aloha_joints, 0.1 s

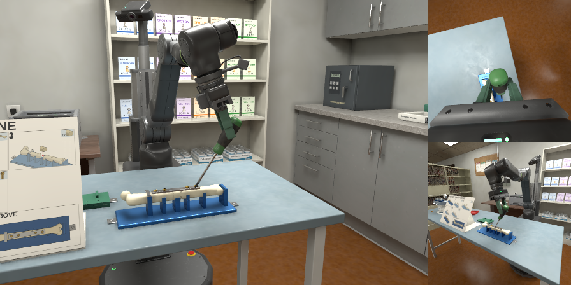R joints -4 49 31 19 95 105, 736 54 1075, 6 33 -94, 99 -16 1, 33. Torso joints 392. Base. Camera 1485 -268 1227, -91 35 -21, 35 94 1
[-0.062, 0.851, 0.540, 0.337, 1.657, 1.839, 0.30, 0.392, 0.000, 0.000, 0.000]

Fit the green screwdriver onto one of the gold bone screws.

[0.014, 0.786, 0.600, 0.491, 1.647, 1.811, 0.00, 0.392, 0.000, 0.000, 0.000]
